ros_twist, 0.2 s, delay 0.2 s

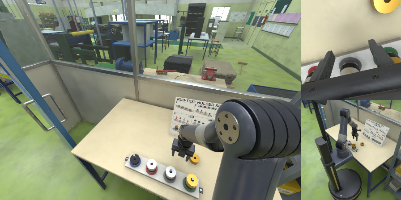R 381 143 96, -1 0 -100, -1 -100 0, 68. Base. Camera 21 186 753, 74 29 -61, 37 -93 0

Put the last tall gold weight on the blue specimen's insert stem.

twist: {linear: {x: 0.095, y: -0.149, z: -0.058}, angular: {x: 0.00, y: 0.00, z: 0.00}}
gripper: {position: 0.069}
cmd_vel: {linear: {x: 0.000, y: 0.000}, angular: {z: 0.00}}
